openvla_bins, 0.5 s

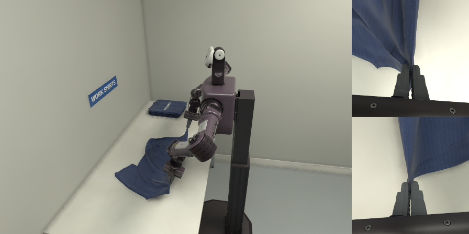R 97 71 1939, -23 85 47, -97 -23 -5, 2. L -30 370 1410, -21 82 54, 91 37 -21, 4. Base. Camera 1909, -4 -88 -47

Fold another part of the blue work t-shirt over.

167 163 136 127 139 127 0 163 157 135 127 120 123 0 128 128 128
